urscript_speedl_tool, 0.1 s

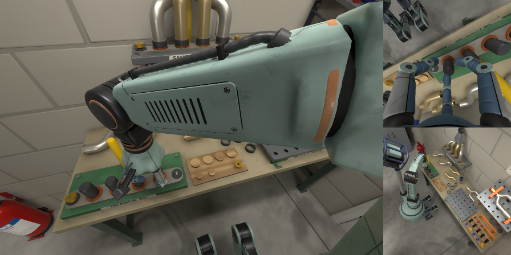R -113 376 186, -3 100 1, -74 -3 67, 39, tips 0 -28 147, 24 14 147, -24 14 146. Base. Head -14 45. Camera 1259, 0 70 71, 100 0 0

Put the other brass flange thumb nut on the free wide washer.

speedl(in_tool([-0.202, -0.113, 0.032, 0.00, 0.00, 0.00]), a=5)
rq_move(184)
set_thumb([0.000, 0.000, 0.000])
set_index([0.000, 0.000, 0.000])
set_middle([0.000, 0.000, 0.000])
set_base([0.000, 0.000, 0.00])
set_head([0.00, 0.00])
